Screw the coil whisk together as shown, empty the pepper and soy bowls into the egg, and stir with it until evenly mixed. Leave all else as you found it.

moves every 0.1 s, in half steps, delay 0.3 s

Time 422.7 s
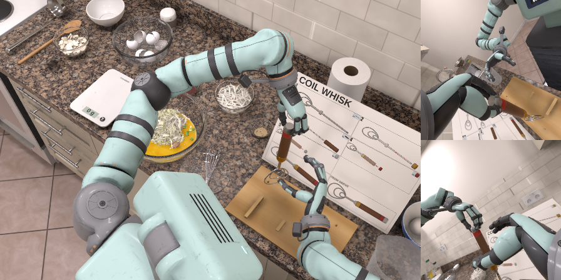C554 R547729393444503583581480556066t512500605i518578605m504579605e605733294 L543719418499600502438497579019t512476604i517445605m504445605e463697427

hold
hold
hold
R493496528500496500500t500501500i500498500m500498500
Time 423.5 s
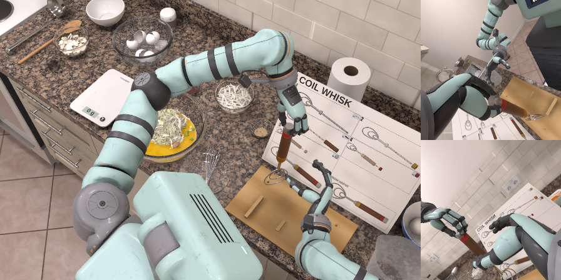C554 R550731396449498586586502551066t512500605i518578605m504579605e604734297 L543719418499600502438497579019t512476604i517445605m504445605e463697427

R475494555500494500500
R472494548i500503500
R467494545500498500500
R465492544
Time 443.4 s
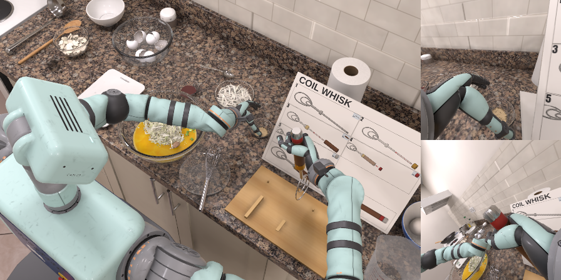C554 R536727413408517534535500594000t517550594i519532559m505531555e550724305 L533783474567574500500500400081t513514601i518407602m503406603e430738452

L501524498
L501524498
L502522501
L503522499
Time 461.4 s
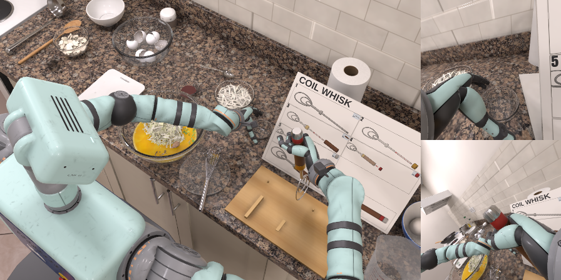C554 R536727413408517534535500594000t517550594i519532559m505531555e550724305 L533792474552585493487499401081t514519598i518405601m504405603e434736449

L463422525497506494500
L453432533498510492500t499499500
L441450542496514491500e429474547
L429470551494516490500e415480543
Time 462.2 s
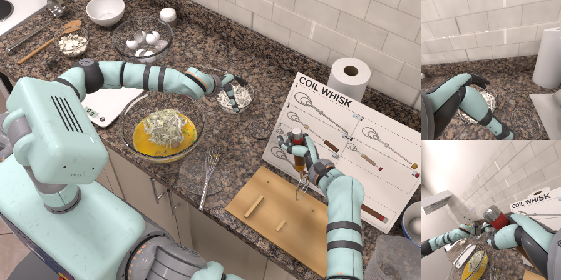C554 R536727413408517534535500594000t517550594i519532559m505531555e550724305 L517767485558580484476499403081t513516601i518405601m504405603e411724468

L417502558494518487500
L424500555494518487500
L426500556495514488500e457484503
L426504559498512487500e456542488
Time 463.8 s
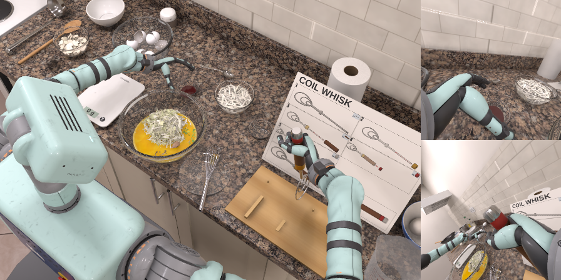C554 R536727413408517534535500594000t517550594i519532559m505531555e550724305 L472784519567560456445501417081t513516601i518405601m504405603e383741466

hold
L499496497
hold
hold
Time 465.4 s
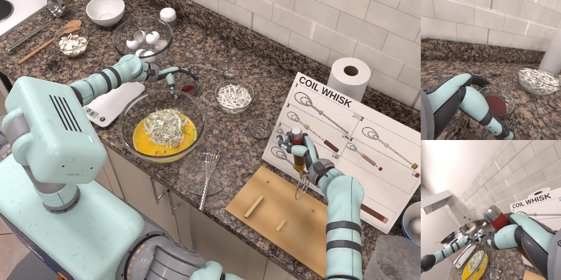C554 R536727413408517534535500594000t517550594i519532559m505531555e550724305 L475796520566560455444500417081t513516601i518405601m504405603e395746463

hold
hold
L498496496
hold
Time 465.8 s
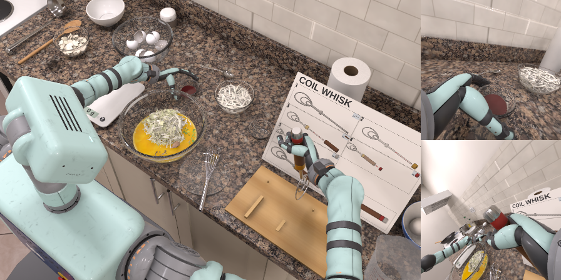C554 R536727413408517534535500594000t517550594i519532559m505531555e550724305 L475797519566560455444500417081t513516601i518405601m504405603e396746463

hold
hold
Lt500495503i499507504m500506503
Lt500489504i499512504m500512503
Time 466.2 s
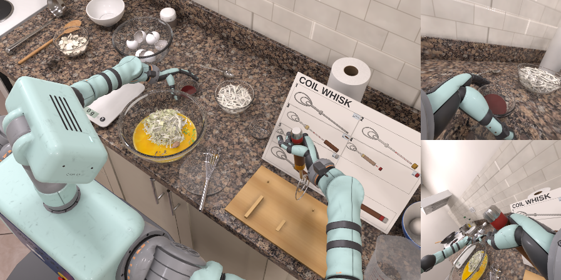C554 R536727413408517534535500594000t517550594i519532559m505531555e550724305 L475797519566560455444500417081t513516601i518405601m504405603e395746463

Lt500488503i499513503m500512502
Lt500489502i500504501m500511501
Li500493498m500512500
Lt500509497m500512500
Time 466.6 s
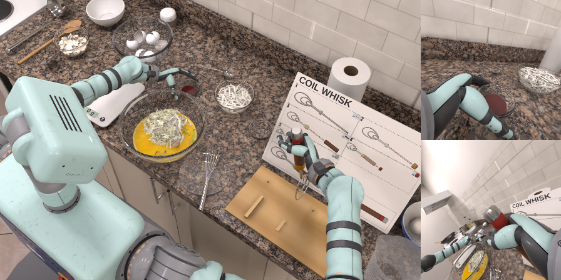C554 R536727413408517534535500594000t517550594i519532559m505531555e550724305 L475797519566560455444500417081t513514602i518408603m504408604e395746463

Lt500503500i500512502m499500500
Lt500491501i500520503m499500500
Lt500478503i500524503m500501500
Lt501477502i500517500m500505499
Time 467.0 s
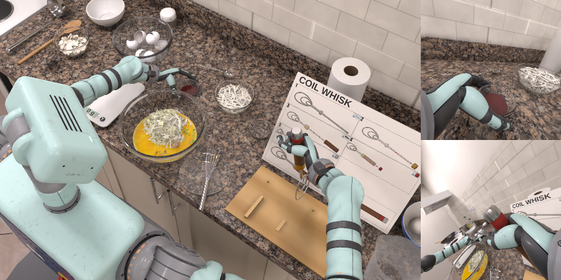C554 R536727413408517534535500594000t517550594i519532559m505531555e550724305 L475797519566560455444500417073t513503604i518412604m504423605e395746463

L497488498t501474503i499523498m501510499
L497474498i499524498m500509499
L497462498t502475502
L497456498t503474502i500521499m500507499
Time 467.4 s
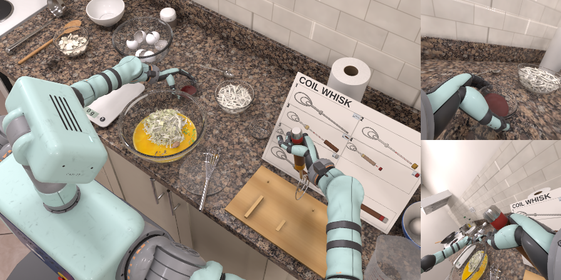C554 R536727413408517534535500594000t517550594i519532559m505531555e550724305 L475797519566560455444500417069t512504604i518421606m503425605e395746463

L496452495e469478514
L495444493e465472517
L495436493e465468517
L493430492
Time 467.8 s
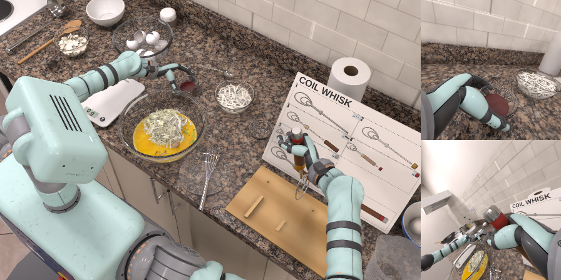C554 R536727413408517534535500594000t517550594i519532559m505531555e550724305 L475790519566561455444500417067t512504605i518423605m503427605e389744464

L491430488
L489434482498504499500
L487446474498506499500
L482456467501508498500
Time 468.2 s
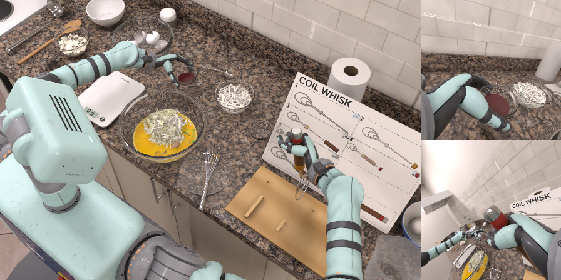C554 R536727413408517534535500594000t517550594i519532559m505531555e550724305 L474777518566561456444500417067t512504605i518423605m503427605e380737468

L477468459501510498500
L474478450498512499500
L470486443498514499500t503475502i498521499
L467494437500516500500e459492490
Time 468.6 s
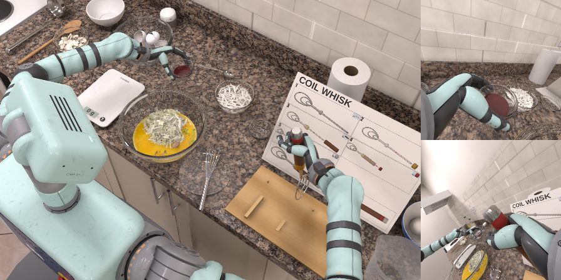C554 R536727413408517534535500594000t517550594i519532559m505531555e550724305 L472766513565560454442500419067t512504605i518423605m503427605e372730470

L467496434500518500500e460492489
L467498434498518499500
L468498433498518499500
L468498433500518500500
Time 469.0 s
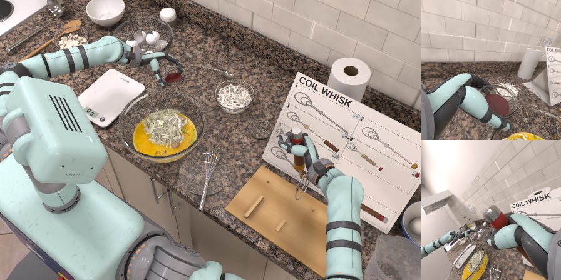C554 R536727413408517534535500594000t517550594i519532559m505531555e550724305 L465763501560561448434500425067t513504605i517423605m503427605e362727468

L467500434500518500500
L469500438498518499500
L473498447498514499500
L479498460
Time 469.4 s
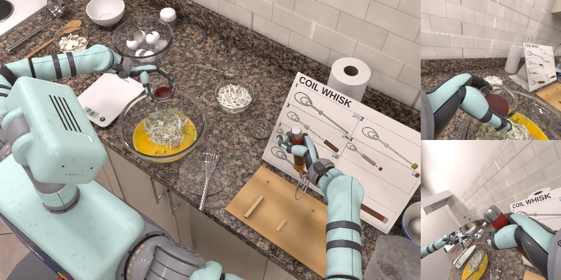C554 R536727413408517534535500594000t517550594i519532559m505531555e550724305 L458763486553561441425500434067t513504605i517423605m503428605e353726464

L486498473
L494498487500502500500t501476502
hold
hold
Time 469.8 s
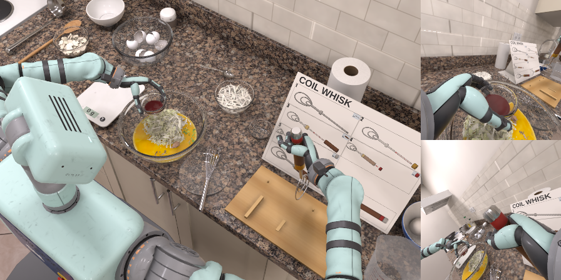C554 R536727413408517534535500594000t517550594i519533559m505531555e550724305 L452764474548560436420500440066t513504605i517423605m503428605e346725461

L498496499
hold
hold
Lt500476502i500521499
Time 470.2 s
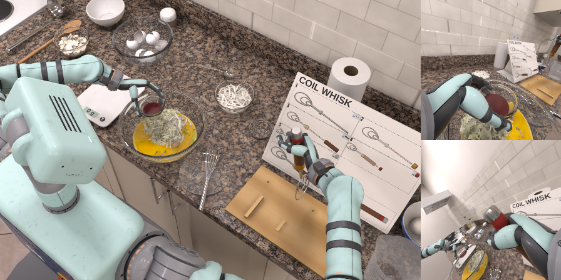C554 R536727413408517534535500594000t517550594i519532559m505531555e550724306 L452764473547560435419500441067t513504605i517423605m503428605e345724461

hold
hold
hold
hold
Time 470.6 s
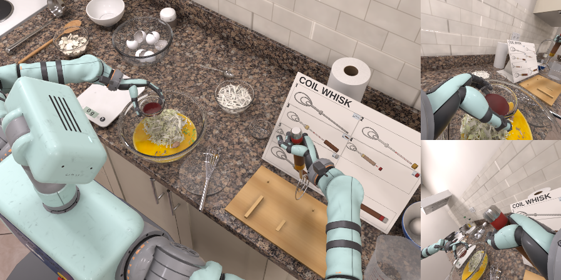C554 R536727413408517534535500594000t517550594i519532559m505531555e550724305 L452764473547560435419500441067t513504605i517423605m503428605e345724461

hold
hold
hold
L493496492509504512500
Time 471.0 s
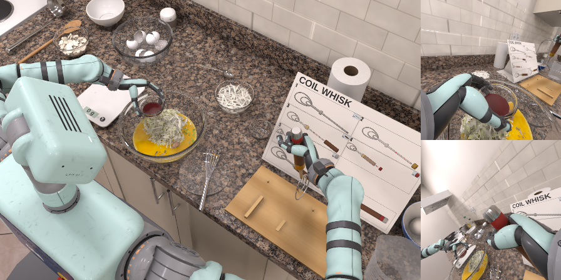C554 R536727413408517534535500594000t517550594i519532559m505531555e550724305 L452764473547560435419500441066t512504605i518423605m503427605e345724461

L488496484520508525500
L488494481522508529500
L489492480521508531500
L490492478523510532500
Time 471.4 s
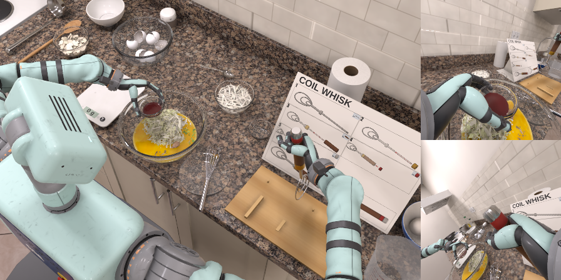C554 R536727413408517534535500594000t517550594i519533559m505531555e550724305 L451764472544564437419498442066t512504605i518423605m503427605e346722461

L491494479524510530500
L491494479525508528500
L491494479525508528500t502477502
L498494483525508528500
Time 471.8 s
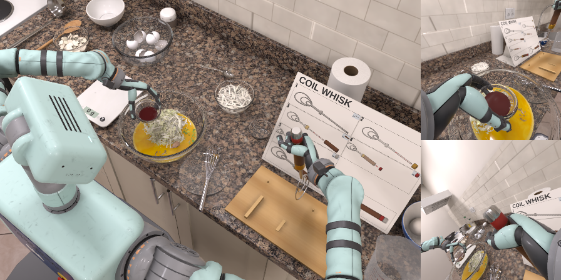C554 R536727413408517534535500594000t517550594i519532559m505531555e550724305 L448764468523582447416489446066t512504605i518423605m503427605e348710465

L504496489525508528500
L508496491525508528500
L509498492526510527500
L510496490526510527500
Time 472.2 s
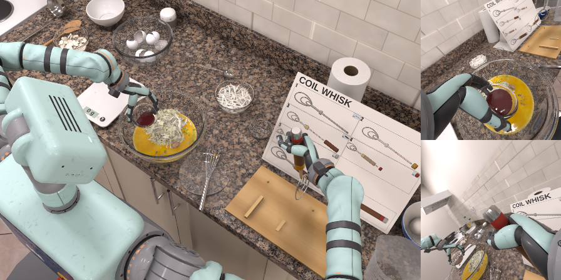C554 R536727413408517534535500594000t517550594i519532559m505531555e550724305 L447764465501593463417480448066t512504605i518424605m503428605e353706468

L509494489528508528500
L509492489529508526500
L510490487527508525500
L511490485527508525500
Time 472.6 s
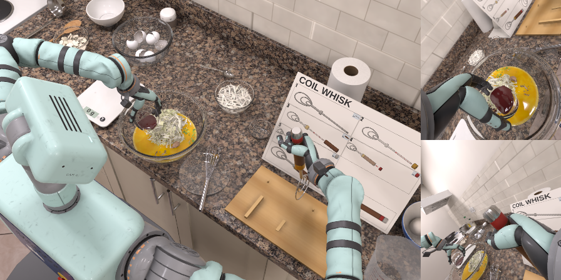C554 R536727413408517534535500594000t517550594i519532559m505531555e550724305 L448764464479596483418473449066t513504605i518424605m503428605e365705472

L511490485529510526500
L508492486530510524500
L508494486530508524500
L509494484530508524500
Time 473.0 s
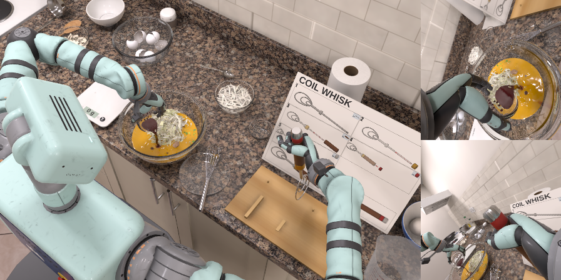C554 R536727413408517534535500594000t517550594i519533559m505531555e550724305 L450763463460592505421469448066t513504605i518424605m503428605e380703475

L509496484529508522500
L507498483529508522500
L506498485531508523500
L506498485532508521500t501473501i500521499m500508499
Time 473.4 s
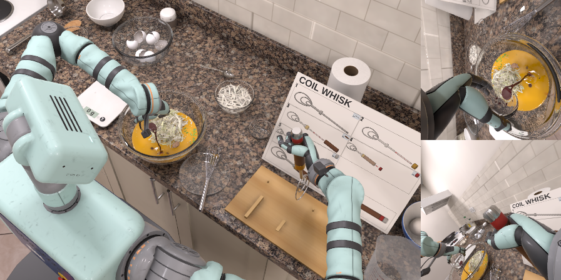C554 R536727413408517534535500594000t517550594i519533559m505531555e550724305 L452761461445579528423466445066t513504605i518424605m503428605e397698474

L506500482530508520500
L505502484530508520500
L503504483533508519500
L503504483533508519500
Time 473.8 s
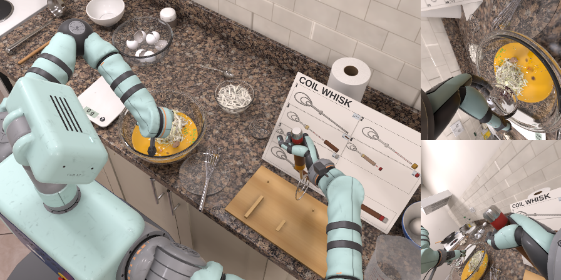C554 R536727413408517534535500594000t517550594i519533559m505531555e550724305 L454761458436560548425467442066t513504605i518424605m503428605e416692469

L504504486529508517500
L501500491517506510500
L498498496
hold
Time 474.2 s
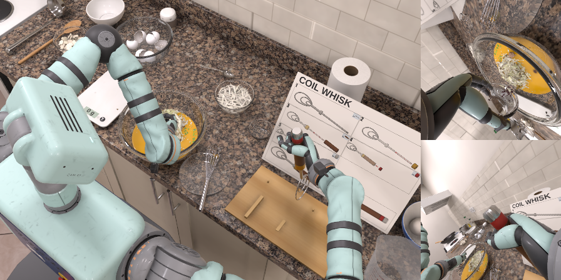C554 R536727413408517534535500594000t517550594i519533559m505531555e550724305 L455762455432535565427471439064t513503605i518424605m503428605e435687456

hold
hold
hold
hold
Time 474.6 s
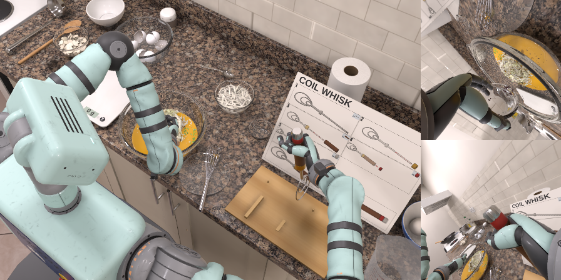C554 R536727413408517534535500594000t517550594i519533559m505531555e550724306 L456762454433527569426472438064t513502605i518424605m503428605e440687451

L497500498
hold
hold
hold
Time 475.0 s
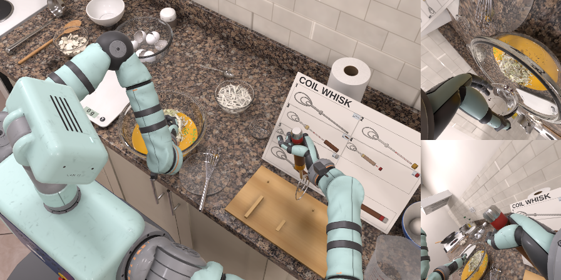C554 R536727413408517534535500594000t517550594i519533559m505531555e550724305 L456762454433527569426472439064t513502605i518424605m503428605e440687451

hold
hold
hold
hold
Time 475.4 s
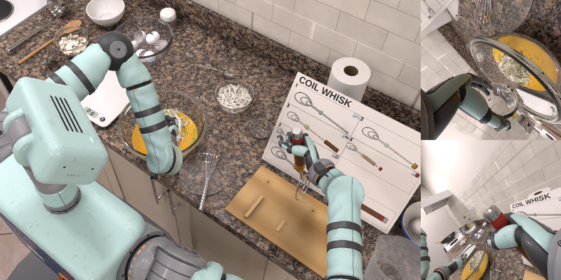C554 R536727413408517534535500594000t517550594i519533559m505531555e550724305 L456762454433527569426472439064t513502605i518424605m503428605e440687451

hold
hold
hold
hold
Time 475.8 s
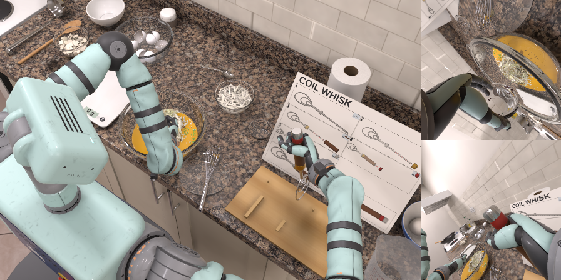C554 R536727413408517534535500594000t517550594i519533559m505531555e550724305 L456762454433527569426472439064t513502605i518424605m503428605e441687451

hold
hold
hold
hold
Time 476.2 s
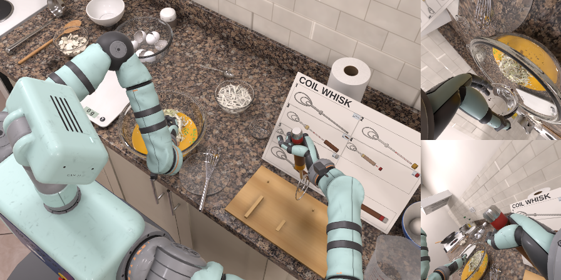C554 R536727413408517534535500594000t517550594i519533559m505531555e550724305 L456762454433527569426472439064t513502605i518424605m503428605e441687451

hold
hold
hold
hold
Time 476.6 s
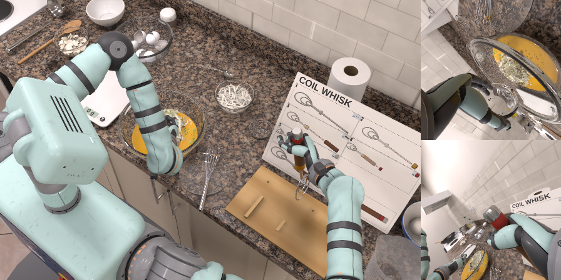C554 R536727413408517534535500594000t517550594i519533559m505531555e550724305 L456762454433527569426472439064t513502605i518424605m503428605e441687451

hold
hold
hold
hold
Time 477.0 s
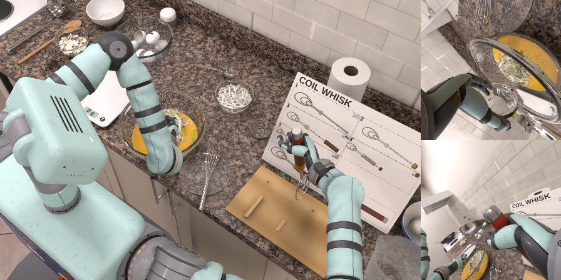C554 R536727413408517534535500594000t517550594i519533559m505531555e550724305 L456762454433527569426472439064t513502605i518424605m503428605e441687451

hold
hold
hold
hold
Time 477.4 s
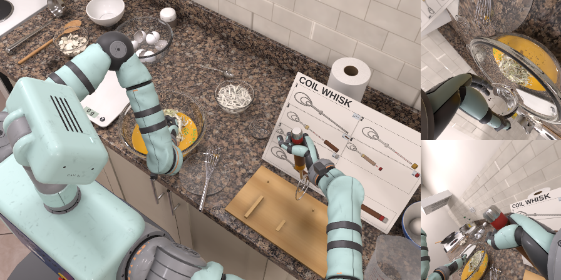C554 R536727413408517534535500594000t517550594i519533559m505531555e550724305 L456762454433527569426472439064t513502605i518424605m503428605e441687451

hold
hold
hold
Lt502474501i498521499
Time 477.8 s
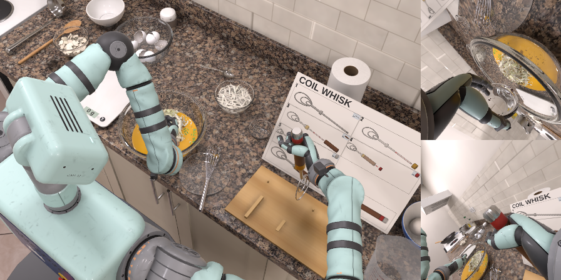C554 R536727413408517534535500594000t517550594i519533559m505531555e550724305 L456762454433527569426472439064t513502605i518424605m503428605e441687451

hold
hold
hold
hold
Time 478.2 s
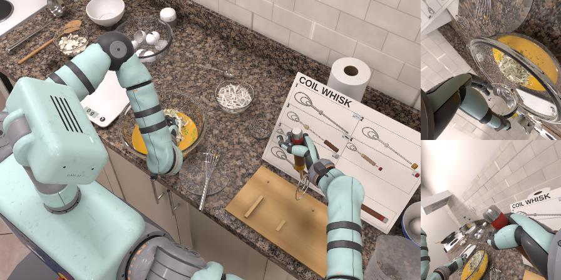C554 R536727413408517534535500594000t517550594i519533559m505531555e550724305 L456762454433527569426472439064t513502605i518424605m503428605e441687451

hold
hold
hold
hold
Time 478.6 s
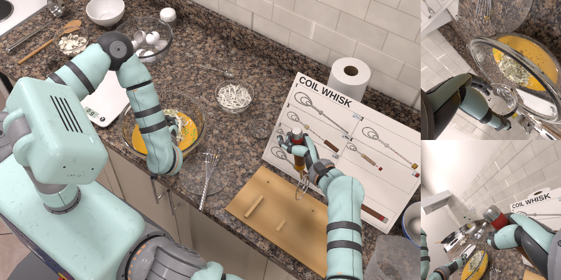C554 R536727413408517534535500594000t517550594i519533559m505531555e550724305 L456762454433527569426472439064t513502605i517424605m503428605e441687451

hold
hold
hold
Lt500474501i500521499
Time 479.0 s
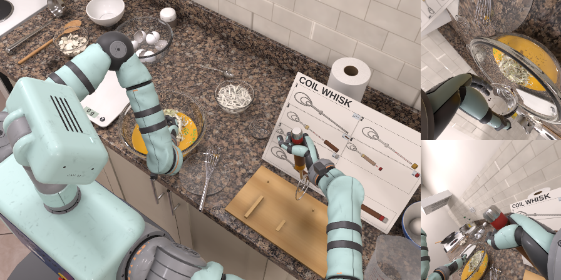C554 R536727413408517534535500594000t517550594i519533559m505531555e550724305 L456762454433527569426472439064t513502605i517424605m503428605e441687451

hold
hold
hold
hold
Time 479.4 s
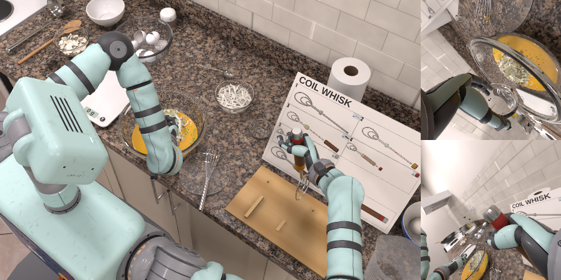C554 R536727413408517534535500594000t517550594i519533559m505531555e550724305 L456762454433527569426472439064t513502605i517424605m503428605e441687451

hold
hold
hold
hold
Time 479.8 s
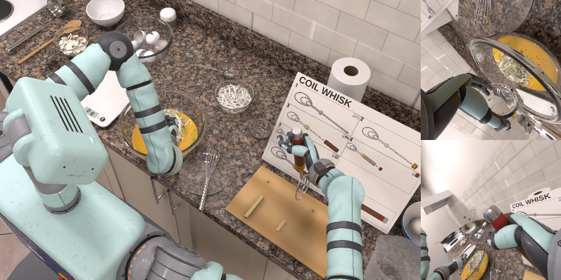C554 R536727413408517534535500594000t517550594i519533559m505531555e550724305 L456762454433527569426472439064t512502605i518424605m503428605e441687451

hold
hold
hold
hold
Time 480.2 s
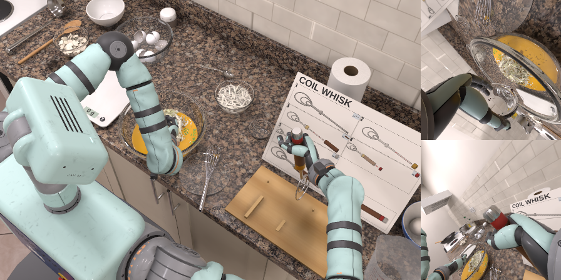C554 R536727413408517534535500594000t517550594i519533559m505531555e550724305 L456762454433527569426472439064t512502605i518424605m503428605e441687451

hold
hold
hold
hold
